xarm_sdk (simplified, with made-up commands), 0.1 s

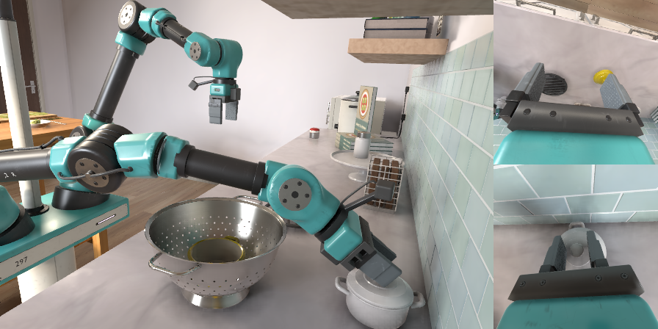R 1011 -114 89, 82 12 -56, 14 -99 0, 36. L 520 272 239, 0 0 -100, 0 100 0, 94. Camera 971 -619 377, -37 89 -28, 92 39 5
right.set_servo_cartesian([1011.1, -114.1, 89.2, 179.6, -55.7, 8.5])
right.set_gripper_position(329)
left.set_servo_cartesian([520.1, 272.2, 238.9, -179.9, 0.1, -180.0])
left.set_gripper_position(850)

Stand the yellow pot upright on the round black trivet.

right.set_servo_cartesian([1009.1, -114.1, 92.9, 179.6, -55.7, 8.5])
